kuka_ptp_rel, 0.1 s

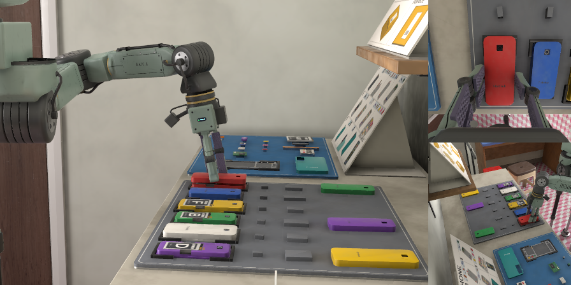R joints -89 97 76 130 -98 -86 -35, 599 132 46, 19 -3 -98, -14 -99 0, 49. Torso joints 589. Base. Camera 551 -1239 369, 3 98 -19, 100 -3 1

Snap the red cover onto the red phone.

PTP_REL {A1 -0.01, A2 -0.15, A3 0.27, A4 0.11, A5 0.31, A6 0.13, A7 -0.06}
GRIP(43.7)
